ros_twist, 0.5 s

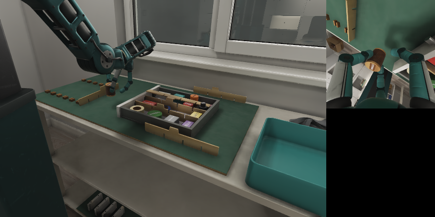R 471 -42 100, -24 35 -91, -45 -87 -21, 47, tips 0 -30 152, 31 18 153, -26 15 155. Base. Camera -342 -352 407, 89 10 -43, 12 -99 1

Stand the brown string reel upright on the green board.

twist: {linear: {x: 0.004, y: -0.005, z: -0.069}, angular: {x: 0.00, y: 0.00, z: 0.00}}
gripper: {position: 0.033}
thumb: {thumb_x: 0.000, thumb_y: 0.000, thumb_z: 0.000}
index: {index_x: 0.000, index_y: 0.000, index_z: 0.000}
middle: {middle_x: 0.000, middle_y: 0.000, middle_z: 0.000}
cmd_vel: {linear: {x: 0.000, y: 0.000}, angular: {z: 0.000}}
